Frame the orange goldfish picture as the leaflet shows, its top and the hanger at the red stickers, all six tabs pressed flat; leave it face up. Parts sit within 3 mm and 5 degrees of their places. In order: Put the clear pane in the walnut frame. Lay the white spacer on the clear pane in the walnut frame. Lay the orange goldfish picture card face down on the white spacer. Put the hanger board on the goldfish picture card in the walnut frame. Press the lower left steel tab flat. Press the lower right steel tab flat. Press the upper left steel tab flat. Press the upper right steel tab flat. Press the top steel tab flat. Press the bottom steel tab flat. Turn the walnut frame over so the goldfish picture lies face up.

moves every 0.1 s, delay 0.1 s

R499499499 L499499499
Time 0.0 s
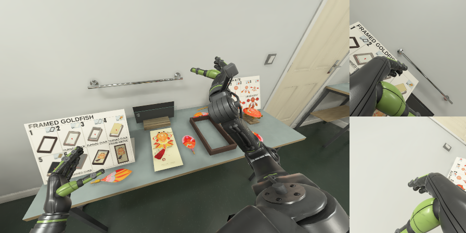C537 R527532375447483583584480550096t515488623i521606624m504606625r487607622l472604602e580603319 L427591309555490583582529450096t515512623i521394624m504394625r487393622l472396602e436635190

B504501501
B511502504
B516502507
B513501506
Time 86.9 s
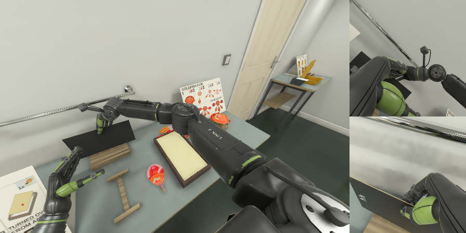C537 R402608360461588474445500584000t515542624i521556625m504554625r488552621l473551609e509564334 L427591308555490583582529450096t515512623i521394624m504394625r487393622l472396602e436635190

R536476489495511502500t501514495i499491497r500499499
R539477496492514502500
R540478499491515502500e536485508
R540481501491516501500e534487506 Le500501501
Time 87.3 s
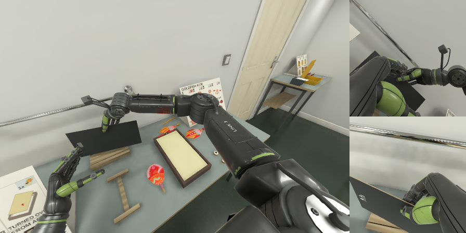C537 R415598355455586475459505591000t515542624i521556626m504554625r487552621l473551609e525558340 L427591308555490583582529450096t515512623i521394624m504394625r487393622l472396602e436635190

R540483502491516501500e534491504
R540484502492516502500 Le498496498
R540488501492516501500
R540487501491516502500
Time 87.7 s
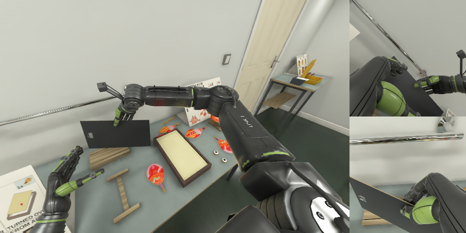C537 R432591356447581476481516597000t515542624i521556626m504555625r487552621l473551609e540552342 L427590309555490583582529450096t515512623i521394624m504394625r487393622l472396602e436635190

R540492501491516502500
R540493502491516502500
R539495501491516501500
R539497501492517501500
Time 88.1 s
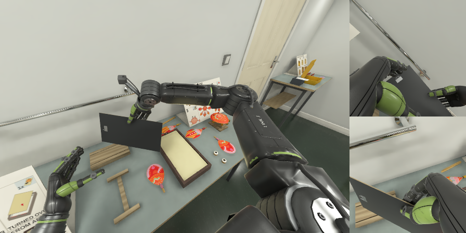C537 R448587357439577480503528596000t515542624i521556626m504555625r487552621l473551609e553552341 L427591309555490583582529450096t515512623i521394624m504394625r487393622l472396602e436635190

R539499501492517501500
R539501501491516502500
R539503500491516502500
R539506500492516502500e529502490
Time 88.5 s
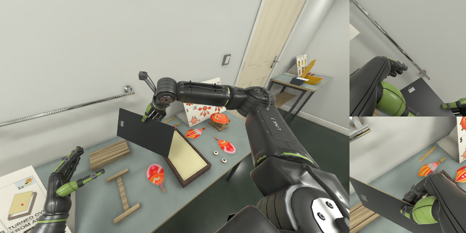C537 R463587358434574486523538589000t515542624i521556626m504555625r487552621l473551609e566553339 L427591309555490583582529450096t515512623i521394624m504394625r487393622l472396602e436635190

R538507500492516501500e529501489
R538509501492516501500e528503488
R538512500492516502500e529506486 Le502503502
R538513500492516502500e530505484
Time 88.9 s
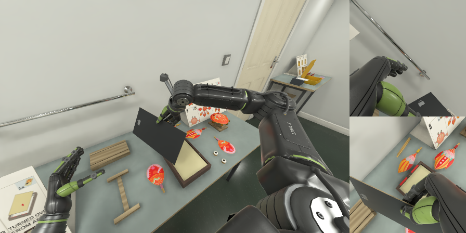C537 R481591360429570495545551574000t515542624i521556626m504555625r487552621l473551609e579555334 L427591309555490583582529450096t515512623i521394624m504394625r487393622l472396602e435635190

R538515500491516501500
R537516500492515501500
R535518500493515502500
R529516500494513501500
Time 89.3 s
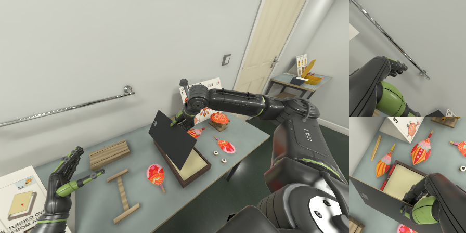C537 R497597360427568503558560555000t515542624i521555626m504555625r487552621l473551609e591557327 L427591309555490583582529450096t515512623i521394624m504394625r487393622l472396602e435635190

R520512500495509501500
R511507500497504500500
hold
Rt501513495i500491496m499498500r501499500l500501500
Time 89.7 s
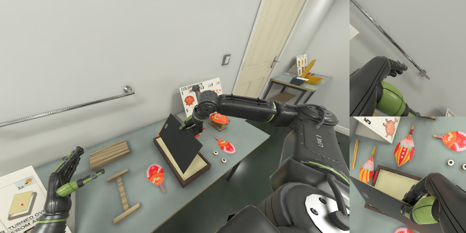C537 R507603361427567509564564542000t515542624i521555626m504555625r487553621l473551609e597559322 L427591309555491583581529450096t515512623i521394624m504394625r487393622l472396602e435635190

R499499499500500500500
R499499499
R499500499501500500500
R498503498503498500500
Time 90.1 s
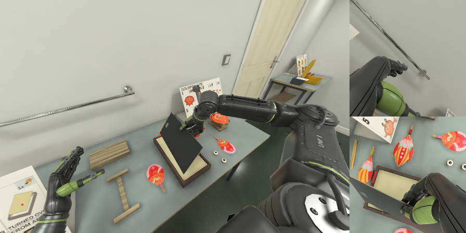C537 R507603361427568509564564542000t515542624i521555625m503555625r488553622l473552609e597559322 L427591309555491583582529450096t515512623i521394624m504394625r487393622l472396602e435635190

R498507497506496500500
R498511497508494500500
R498512497508494499500
R498509498507496499500
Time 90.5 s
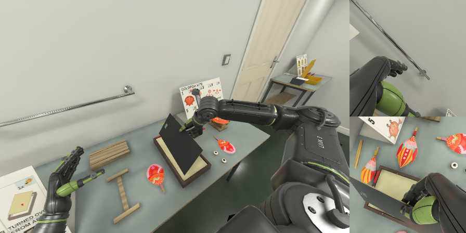C537 R506606361426567510562561550000t515542624i521555625m503555625r488553622l473552609e598560321 L427591309555491583582529450096t515512623i521394624m504394625r487393622l472396602e435635190

R498505498505497500500
hold
hold
hold
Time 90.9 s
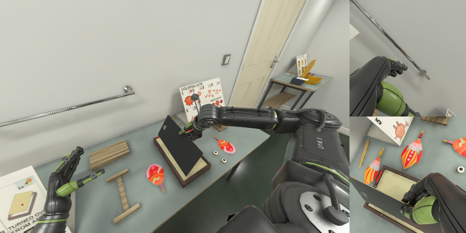C537 R506610360426566511559557557000t515542624i521555625m503555625r488553622l473552609e599561320 L427591309555491583582529450096t515512623i521394624m504394625r487393622l472396602e435635190

hold
hold
R498498499
hold
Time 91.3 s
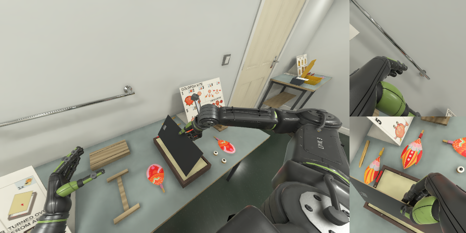C537 R506610360426566511559557557000t515542624i521555625m503555625r488553622l473552609e599561320 L427591309555491583582529450096t515512623i521394624m504394625r487393622l472396602e435635190

hold
R499499500
hold
hold
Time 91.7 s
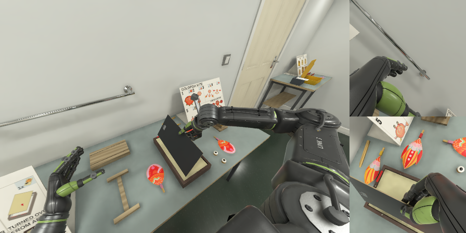C537 R506609360426566511560557557000t515542624i521555625m503555625r488553622l473552609e599561321 L427591309555491583582529450096t515512623i521394624m504394625r487393622l472396602e435635190

R499500498
R499501497499500501500
R499501496499499502500
R500502496
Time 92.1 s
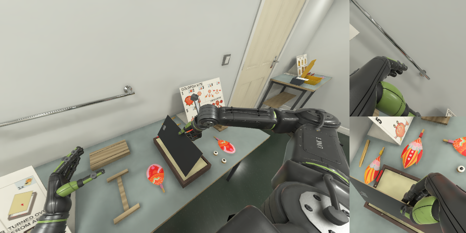C537 R505610360426566511559557557000t515542624i521555625m503555625r488553622l473552609e599561320 L427591309555491583582529450096t515512623i521394624m504394625r487393622l472396602e435635190

R499502497500499502500
R499503498
R499503498
R499502498
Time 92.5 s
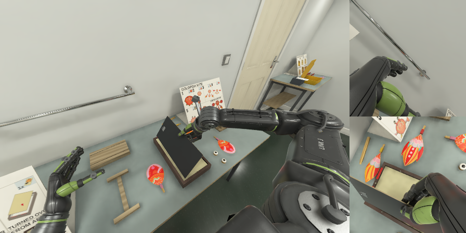C537 R505611359424564509557559557000t515542624i521555625m503555625r488553622l473552609e600562319 L427591309555491583582529450096t515512623i521394624m504394625r487393622l472396602e435635190

R500501497
R501500497
R501500497
R501500497499500500500
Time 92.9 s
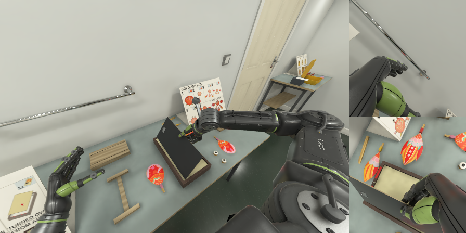C537 R506612358424564510557559557000t515542624i521555625m503555625r488553622l473552609e600562319 L427591309555491583582529450096t515512623i521394624m504394625r487393622l472396602e435635190

R499501499498500499500t500513495i499492497m501497498r500497498
R498503502497500498500
R498505503497500498500
R500506505497500499500
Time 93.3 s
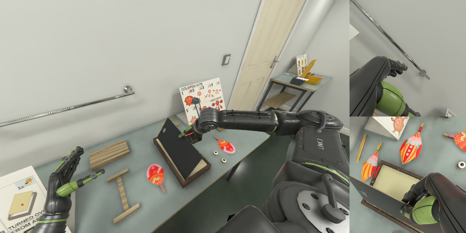C537 R506613358425565508558560556000t515542624i521555625m504555625r488553621l473552609e600562320 L427591309555491583582529450096t515512623i521394624m504394625r487393622l472396602e435635190

R504508506497500500500r500499500
R508510507497500501500
R510512507498500502500
R510513507499500502500
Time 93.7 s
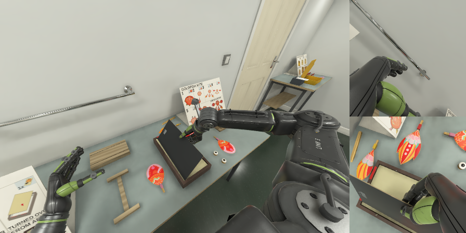C537 R507617361425566505558562553000t515542624i521555625m504554625r488553621l473552609e600563320 L427591309555491583582529450096t515512623i521394624m504394625r487393622l472396602e435635190

R510515506499500502500
R509515505498500503500
R508516505498500503500
R506515504499500502500
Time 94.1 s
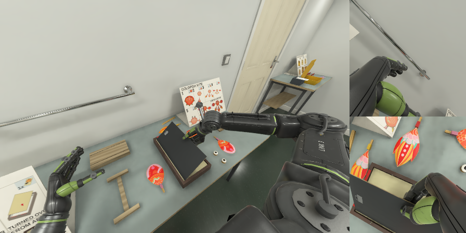C537 R511624364422563503555566551000t515543624i521556626m504554625r488552621l473552609e602564317 L427591309555491583582529450096t515512623i521394624m504394625r487393622l472396602e435635190

R505512502499500501500t500511496i500489496m500498499
R503509501
R501504500500500501500
hold
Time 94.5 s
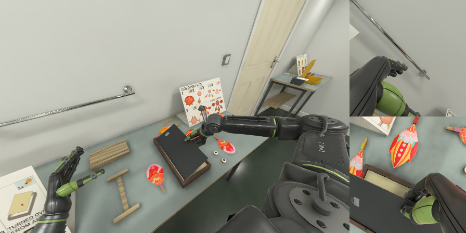C537 R514629365421561502554568550000t516543624i521557626m504554625r488552621l473552609e603565316 L427591309555491583582529450096t515512623i521394624m504394625r487393622l472396602e435635190

hold
hold
R499499499
R499500498500501499500t498511496
R498500497
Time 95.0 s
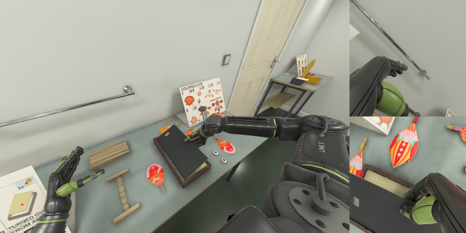C537 R514630365420560502553568550000t516543624i522557626m504554624r488552621l473552609e603565316 L427591309555491583582529450096t515512623i521394624m504394625r487393622l472396602e435635190

R497499497500501500500
R497499497501501500500
R498499497501501500500
R498500498500501500500
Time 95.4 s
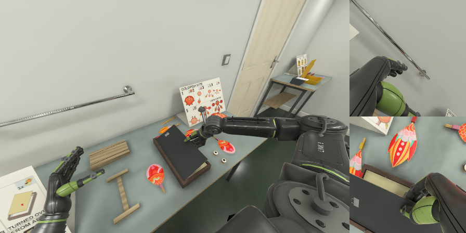C537 R513630364421561504554568549000t516543624i522557626m504554624r488552621l473552609e603565316 L427591309555491583582529450096t515512623i521394624m504394625r487393622l472396602e435635190

hold
hold
hold
R499498499502500498500t499505498i499494498m500499500
R499498499503500496500t500501500i500499500m500499500
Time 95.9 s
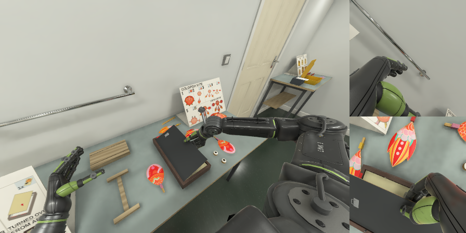C537 R513630364420560504555568548000t516543624i522557626m504554624r488552621l473552609e603565316 L427591309555491583582529450096t515512623i521394624m504394625r487393622l472396602e435635190

R498498499505499493500t500498500i500502500m500502500r500502500l500502500
R498499499506499492500t500496500i500504500m500505500r500505500l500505500
R499502499506500492500t499487500i500509499m500507499r500508500l500511500
R501504500506500492500t498482500i500512499m500512501r500512501l499514500e493499507
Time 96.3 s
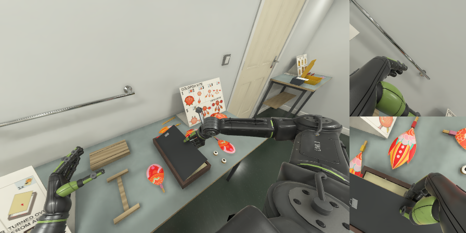C537 R513630364426567508560560553003t517541624i522560626m504556625r488554621l473554609e601566318 L427591309555491583582529450096t515512623i521394624m504394625r487393622l472396602e435635190

R503504502505500493500t499487500i499512499m500509501r500512501
R504503504503500495500t499494500i499508499l500508500
R507503504i499504499
R508499505501500499500i499500499
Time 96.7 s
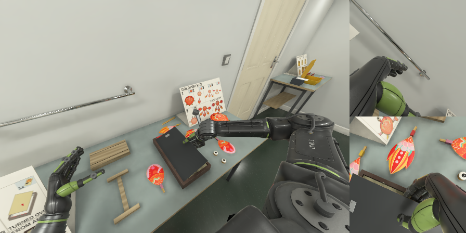C537 R515633365433573512565550557030t515525624i521574625m504567625r488567622l472568609e599566320 L427591309555490583582529450096t515512623i521394624m504394625r487393622l472396602e435635190

R508493505i500496500
R506487504i500494501
R503482502i501494501
R501479500
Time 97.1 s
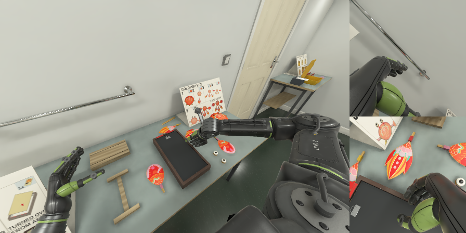C537 R518630368433573513566549557029t515525624i521571625m504568626r488568622l473570609e601565318 L427591309555491583582529450096t515512623i521394624m504394625r487393622l472396602e435635190

R500481499i500498500
R500487499
R499493500
hold
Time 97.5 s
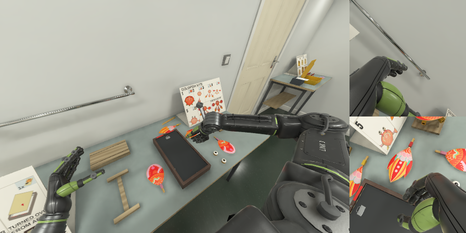C537 R519623368433573513566549557027t515525624i521568625m504568626r488568622l473570609e602563317 L427591309555491583582529450096t515512623i521394624m504394625r487393622l472396602e435635190

hold
R499499499
Rt500495500i500506500m500506500r500506500l499506500
R502495498t500483500i500518500m500514500r500518500l499518500
R506489497t500477500i500524500m500522500r500518501l500520500
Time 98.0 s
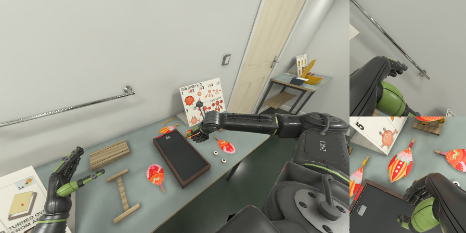C537 R518623368433573513566549557029t515525624i521568625m504568626r488569622l473571609e602563317 L427591309555491583582529450096t515512623i521394624m504394625r487393622l472396602e435635190

R512480494m500519500r500514500
R517473492r500510499
R519470492l500503499
R517471492
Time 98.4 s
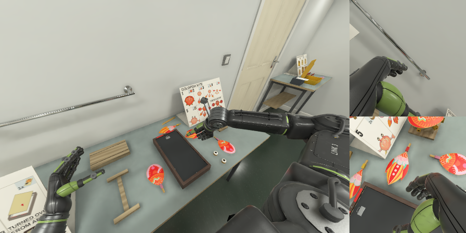C537 R524616366433573513566549557073t515503625i521592625m504591626r488588622l473591609e607561312 L427591309555490583582529450096t515512623i521394624m504394625r487393622l472396602e435635190

R513477494
R508485496
R503493498499500501500
hold
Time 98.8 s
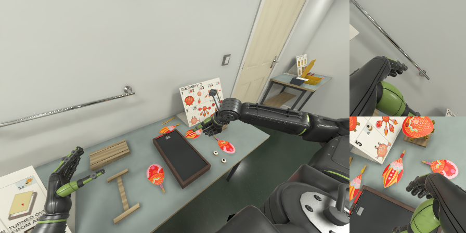C537 R530606364433573513566549557075t515502624i521592625m504592626r488592621l472593608e611559305 L427591309555490583582529450096t515512623i521394624m504394625r487393622l472396602e435635190

R499499500500500500500
hold
hold
Lt517491502i501493497m500497500
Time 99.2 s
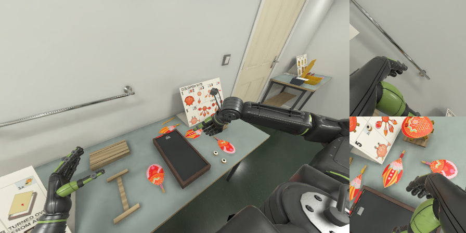C537 R530605363433573513565550557075t515502624i521592625m504592626r488592621l472593608e612559305 L427591309555491583582529450096t515512623i521394624m504394625r487393622l472396602e435635190

Lt548461497i502480490m500484497r499493498l499498499
Lt560431479i504471482m500471491r498479491l496494496
Lt540411459i505468475m500462481r496474486l492488490
Lt501419455i504480482m500469480r496472481l490486487
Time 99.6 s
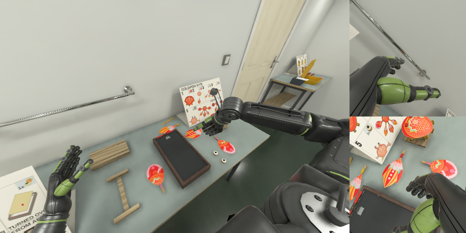C537 R530606363433573513565550557075t515502624i521592625m504592626r488592621l472593608e612559305 L427591309555491583582529450079t570466615i524372612m504372620r486380617l470393600e435635190

Lt482448468i502490489m501484488l492487487
Lt480474484i500497496r499494495l496494493
Lt490494498i497507506m500508507r500503502l498497496
Lt495512509i491536523m499544520r501523514l499505504
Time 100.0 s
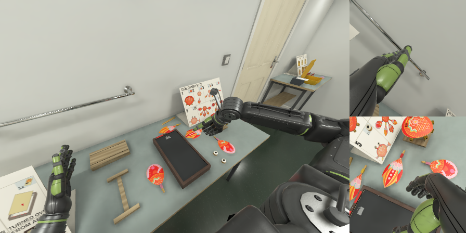C537 R530606363433573513565550557075t515502624i521592625m504592626r488592621l472593608e612559305 L427591309555490583582529450030t562400576i526361602m504349605r483358601l462382591e435635190

Lt489528514i492569525m500590504r504571512l504539514
Lt478541509i495578513m502595467r506594478l513572495
Lt469544497i498553502m502562452r506574452l515570468
Lt476532494m502521465r503533454l506541455
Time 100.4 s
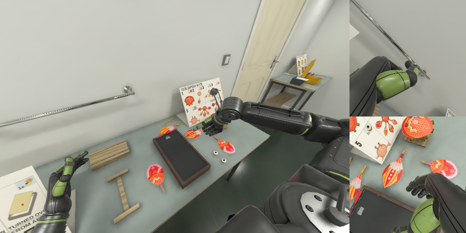C537 R530606363433573513565550557075t515502624i521592625m504592626r488592621l472593608e612559305 L427591309555491583582529450000t542429588i517435628m505448599r488445604l473438601e435635190

Lt486518494i500509498l504510471
Lt495506498i501506499m500501495r500501493l504500489
Lt496504498i500503499r500499496l502500496
Rt517509501i501509498m500504500r500501500 Lt497502499i500502500r500499497
